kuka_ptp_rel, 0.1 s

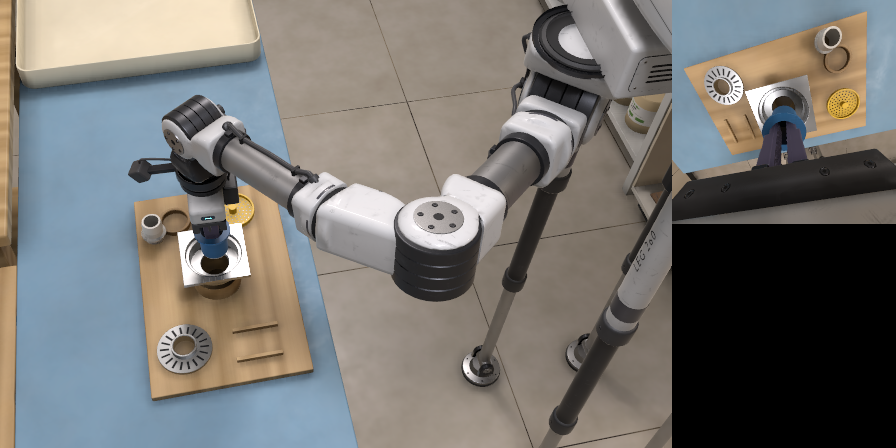R joints -51 101 97 106 -99 -81 -54, 730 -14 141, 0 0 -100, 0 -100 0, 9. Torso joints 671. Base. Camera 705 743 1156, -12 -59 -80, -98 18 2

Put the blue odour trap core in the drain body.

PTP_REL {A1 0.11, A2 -0.77, A3 0.65, A4 -0.08, A5 0.95, A6 0.47, A7 -0.10}
GRIP(11.0)
